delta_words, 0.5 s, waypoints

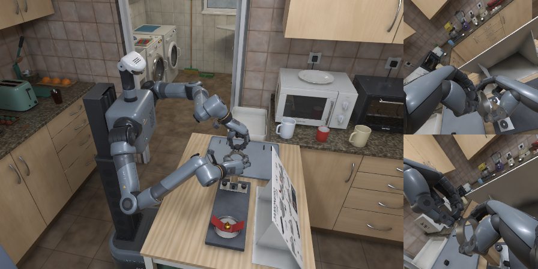R 155 786 961, 17 31 93, 98 0 -18, 61, tips 17 8 124, 27 85 125, 6 86 125, -13 42 57. L 155 722 964, 0 100 1, -100 0 2, 24, tips 16 -26 124, 25 -67 124, 6 -67 125, -13 -40 67. Base. Camera 1005, 0 56 83, 100 0 0

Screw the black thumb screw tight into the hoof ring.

R away 1 close 14t503534494i499482498m500483497r500500500 L left 1 away 3 cw 55 tipleft 1 close 19t504466487i499516495m500517493r500500496 B500500500
